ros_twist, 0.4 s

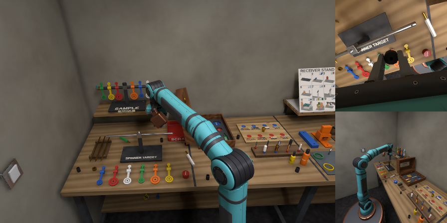R 681 12 253, 2 -1 -100, -62 -78 -1, 28. Base. Camera -215 454 939, 74 -42 -52, -51 -86 -4

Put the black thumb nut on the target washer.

twist: {linear: {x: 0.137, y: 0.146, z: -0.001}, angular: {x: -0.01, y: 0.04, z: 0.40}}
gripper: {position: 0.000}
cmd_vel: {linear: {x: 0.000, y: 0.000}, angular: {z: 0.000}}
